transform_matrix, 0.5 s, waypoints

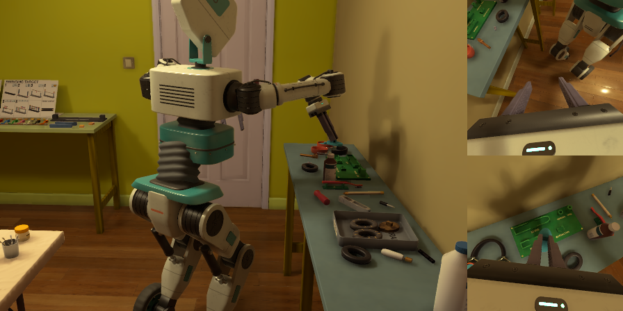R 501 -369 121, 2 -54 -84, -100 -2 -1, 14. L 469 129 95, -33 -47 -82, -82 57 0, 72. Base. Camera -1231 -1084 608, 78 55 -30, 58 -81 1
right matrix: 0.016 -1.000 0.017 0.501 -0.843 -0.023 -0.538 -0.369 0.538 -0.006 -0.843 0.121; gripper: 0.014
left matrix: -0.470 -0.821 -0.325 0.469 -0.671 0.572 -0.472 0.129 0.573 -0.004 -0.819 0.095; gripper: 0.072
base: 0.000 0.000 0.000

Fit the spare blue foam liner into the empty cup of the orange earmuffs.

right matrix: 0.117 -0.989 0.085 0.605 -0.823 -0.145 -0.549 -0.267 0.555 -0.006 -0.832 0.105; gripper: 0.012
left matrix: -0.470 -0.821 -0.326 0.470 -0.670 0.571 -0.473 0.129 0.575 -0.004 -0.818 0.095
